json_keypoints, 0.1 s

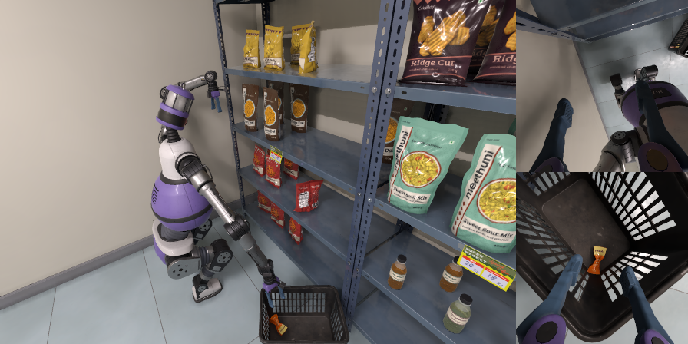R 239 -620 245, 3 -38 -92, -100 -8 0, 62. L 410 260 1091, 0 0 -100, 0 -100 0, 100. Camera -188 -1311 1482, 43 77 -48, 85 -52 -8
{"right": {"points": [236.0, -574.3, 355.5, 280.5, -616.6, 244.5, 198.3, -623.5, 244.8]}, "left": {"points": [409.8, 260.1, 1211.3, 409.8, 200.2, 1091.2, 409.8, 320.2, 1091.3]}}

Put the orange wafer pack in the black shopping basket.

{"right": {"points": [235.8, -569.4, 399.7, 280.3, -611.2, 288.5, 198.2, -618.1, 288.8]}, "left": {"points": [409.7, 260.2, 1211.3, 409.7, 200.2, 1091.3, 409.7, 320.2, 1091.3]}}
